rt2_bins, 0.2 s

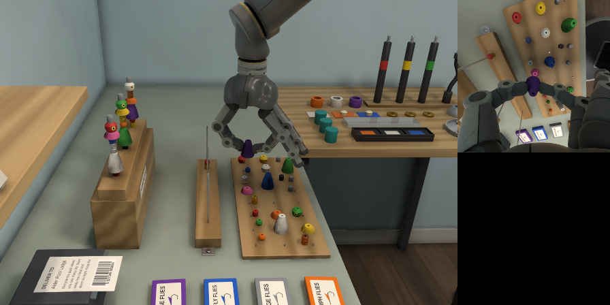R 583 -20 100, 0 0 -100, -100 -1 0, 17, tips 0 -22 158, 30 116 164, 0 18 160, -30 115 164. Camera 370 827 538, 26 -85 -45, -95 -30 2

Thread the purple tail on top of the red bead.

0 158 118 145 128 128 128 231 128 128 128 128 128 128 128 128 128 128 128 128
